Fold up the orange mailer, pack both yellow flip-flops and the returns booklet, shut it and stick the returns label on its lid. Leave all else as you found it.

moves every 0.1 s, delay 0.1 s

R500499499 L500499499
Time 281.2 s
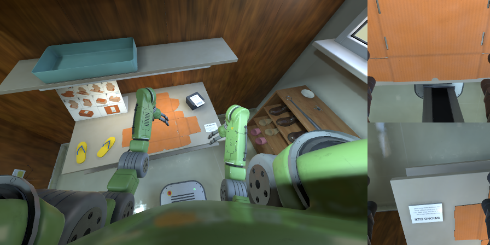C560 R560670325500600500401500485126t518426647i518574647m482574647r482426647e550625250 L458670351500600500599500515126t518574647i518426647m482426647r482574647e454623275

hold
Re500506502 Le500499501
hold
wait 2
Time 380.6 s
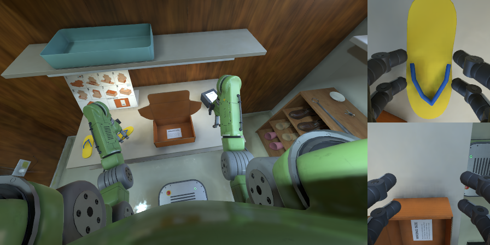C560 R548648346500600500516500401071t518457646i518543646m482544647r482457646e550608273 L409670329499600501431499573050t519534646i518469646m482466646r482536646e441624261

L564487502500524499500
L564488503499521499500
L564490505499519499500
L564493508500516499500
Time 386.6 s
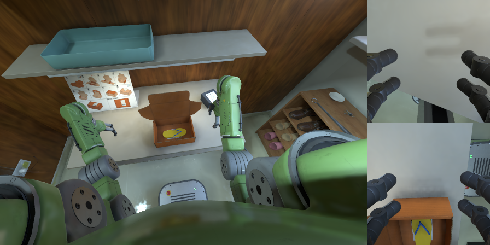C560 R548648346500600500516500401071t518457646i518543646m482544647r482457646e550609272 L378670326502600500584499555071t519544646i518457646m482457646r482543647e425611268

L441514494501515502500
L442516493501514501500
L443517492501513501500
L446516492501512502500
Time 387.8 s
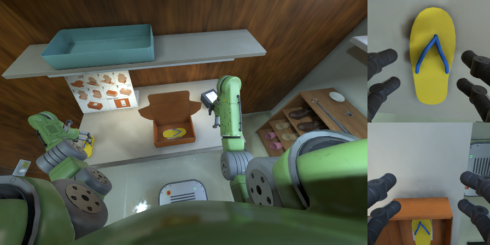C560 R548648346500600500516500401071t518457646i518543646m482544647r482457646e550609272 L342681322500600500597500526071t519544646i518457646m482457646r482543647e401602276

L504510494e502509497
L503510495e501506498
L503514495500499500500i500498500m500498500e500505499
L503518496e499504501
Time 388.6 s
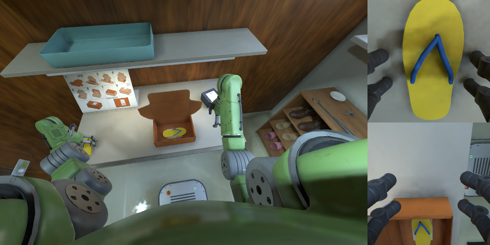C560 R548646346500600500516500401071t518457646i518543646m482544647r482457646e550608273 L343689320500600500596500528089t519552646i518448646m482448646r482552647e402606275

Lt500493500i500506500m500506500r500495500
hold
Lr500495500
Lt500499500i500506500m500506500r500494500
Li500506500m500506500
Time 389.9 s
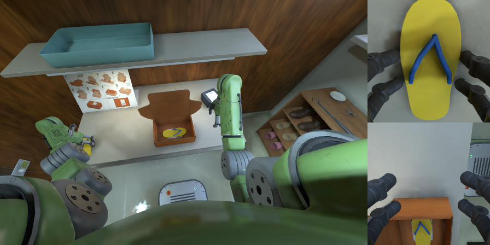C560 R548646346500600500516500401071t518457646i518543646m482544647r482457646e550608273 L343689320500600500596500528065t519541646i518461646m482461646r482540646e402606275

Lt500501500m500505501
Lt500499500i500501500m500501500r500499500
Lt500494499i500507499m500506499r500494499
Lt500491499i500512498m500511498r500489498
Li500511499
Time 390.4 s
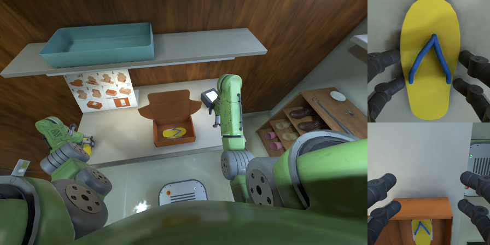C560 R548646346500600500516500401071t518457646i518543646m482544647r482457646e550608273 L343689320500600500596500528062t519539646i518461646m482464646r482538646e402606275

hold
L502501499
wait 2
L502499499
L502496499
L502491499
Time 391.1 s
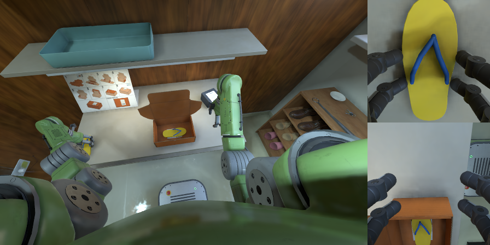C560 R548646346500600500516500401071t518457646i518543646m482544647r482457646e550608273 L343689320500600500596500528057t519536646i518464646m482467646r482535646e402606275

L503484499500499500500
L515474501500493500500
L530467503500486500500
L545470506500478500500
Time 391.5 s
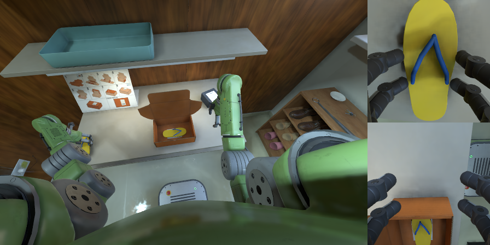C560 R549646346500600500516500401071t518457646i518543646m482544647r482457646e551608272 L345683320500600500595500532056t519536646i518465646m482468646r482535646e406606273

L556478507500473500500
L561483507500471499500
L562485507499471499500
L562486506499472499500
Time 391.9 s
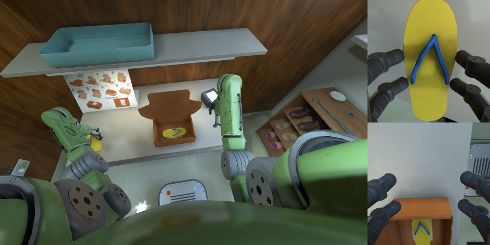C560 R548646346500600500516500401071t518457646i518543646m482544647r482457646e550608273 L366672323499600501577500563055t519536646i518465646m482468646r482535646e421611268

L563487504499474499500
L563488503500475498500
L563489503500475498500
L563489503499476499500
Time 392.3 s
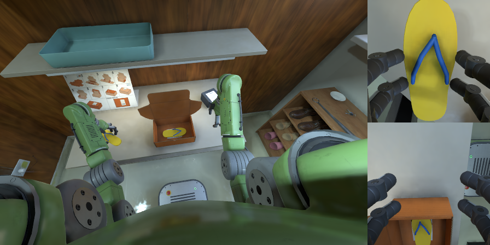C560 R548647346500600500516500401071t518457646i518543646m482544647r482457646e550608273 L393667326499600501547500588055t519536646i518465646m482468646r482535646e436615262

L563489503499476499500
L563490505500478499500
L562491506500481499500
L562493508500484499500
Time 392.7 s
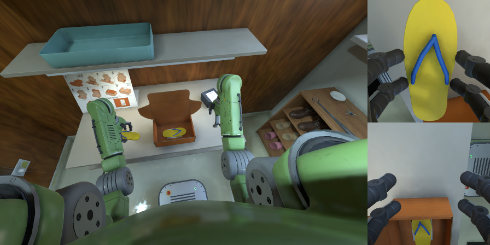C560 R548647346500600500516500401071t518457646i518543646m482544647r482457646e550608273 L419662328499600501515500599055t519536646i518465646m482468646r482534646e445617257

L562495510500487498500
L562498512499490498500
L562498514500493499500
L562499514500495499500
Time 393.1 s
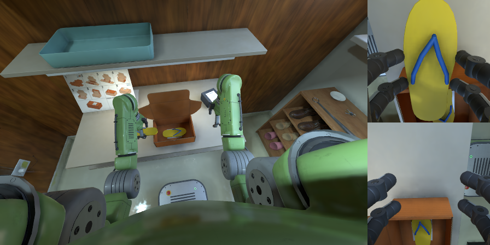C560 R548647346500600500516500401071t518457646i518543646m482544647r482457646e550608273 L445660333500600500495500600055t519536646i518465646m482468646r482534646e451618258

L562499515500495499500
L561500515500495499500
L558503514501496499500
L547511511501497499500
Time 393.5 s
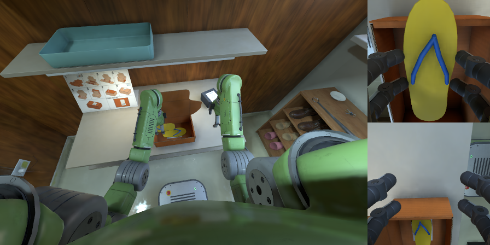C560 R548647346500600500516500401071t518457646i518543646m482544647r482457646e550608273 L470660339499600500487500599055t519536646i518465646m482468646r482534646e458619266

L534522507500498499500
L518533503
L506539500501499499500
L501536499
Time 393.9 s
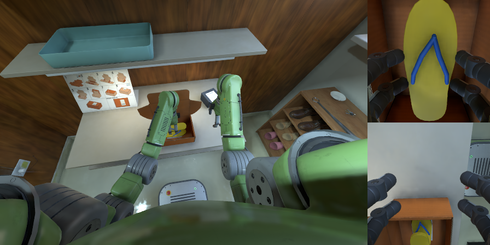C560 R548647346500600500516500401071t518457646i518543646m482544647r482457646e549608272 L485671343499600499484501599055t519536646i518465646m482468646r482534646e463624271

L500527499
L500515499
hold
hold
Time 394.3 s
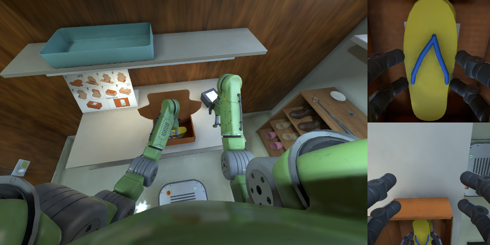C560 R548647346500600500516500401071t518457646i518543646m482544647r482457646e550608273 L486681343500600499484500599055t519536646i518465646m482468646r482534646e463627270

L499500499
R496497500501500500500t500503500i500497500m500497500r500503500 Lt500497500i500505500m500504500r500495500
R482485508504500502500t500505500i500495500m500495500r500505500 Lt500499500i500502500m500501500r500498500
R466473518507499504500t500505500i500495500m500495500r500505500 Lt500501500i500499500m500499500r500501500
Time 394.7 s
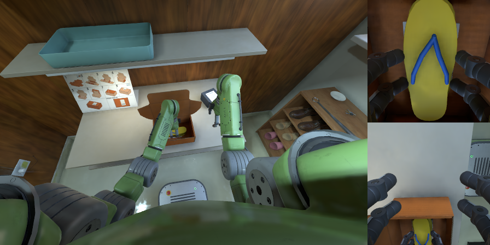C560 R547646347500600501516501401068t518458646i518542646m482542647r482458646e550608273 L486681343500600500484500599055t519536646i518465646m482468646r482535646e463627270

R459467524509499506500t500505500i500495500m500495500r500505500 Lt500501500i500499500m500499500r500501500
R459469526510499507500t500505500i500495500m500495500r500505500 Lt500502500i500498500m500498500r500502500
R463474532515499510500t500503500i500495500m500495500r500505500e493507519 Lt500502500i500498500m500498500r500502500e500499501
R469480536518498512500t500510499i500485498m500485498r500515498 Lt500506500i500494500m500493500r500506500
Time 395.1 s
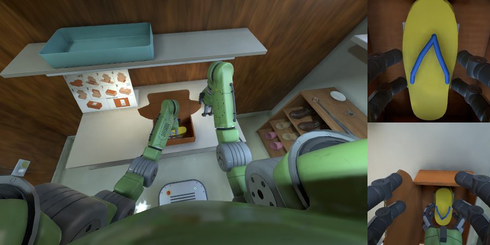C560 R530633358491599515516516403056t518464646i518536646m482537647r482464647e546606280 L486681343500600500484500599060t519538646i518463647m482466646r482537646e463627270

R482488524513499508500t500502500i500497500m500497500r500503500 Lt500507500i500493500m500491500r500507500
R494494508t500499500i500502500m500501500r500498500 L500496498t500505500m500492500
R500498500t500496501m500506501 L500481498t500501500
L499464499
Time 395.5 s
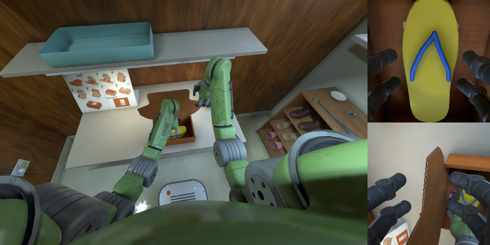C560 R523628367482594528515531406051t518466646i518533646m482533646r482467646e545610284 L486678343500600500484500599073t519545646i518456647m482457646r482543646e463625269

L495457498
R500500499500500501500 L489460496
L479466494
L468473491
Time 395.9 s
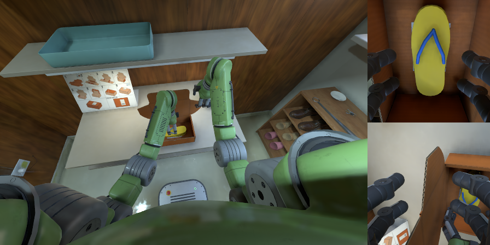C560 R523628367481594528515531406053t518466647i518534646m482534647r482466646e545610284 L483663342500600501484499599073t519544646i518456646m482456646r482544646e462621270

L456480488
Re500501501 L449483486500500500500e483485484
L448481489501500500500
L451476493502501500500
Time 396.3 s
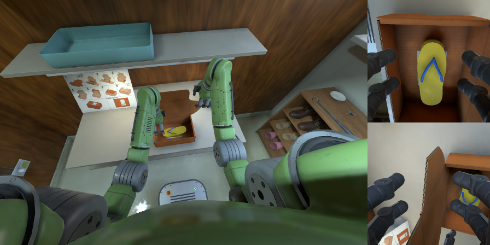C560 R523630367481594528515531406053t518466647i518534646m482534647r482466646e545612284 L464655337501600501484499599073t519544646i518456646m482456646r482544646e457617264

L456470499504501500500
L460462506506500499500
R500499499 L466460512508500498500
L474462518511501498500
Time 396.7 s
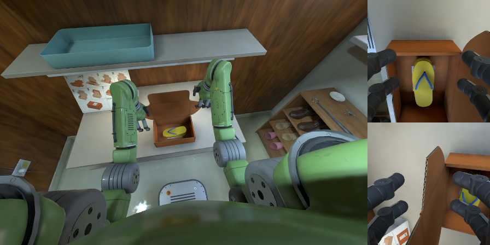C560 R523630367481594528515531406053t518466647i518534646m482534647r482466646e545612285 L445640339504599511484490598073t519544646i518456646m482456646r482544646e450609263

L489469530516501497500e493498513
Re500497498 L501478538519501496500e496507513
Re500495498 L505487527513501497500e498510510
L503494509506500498500
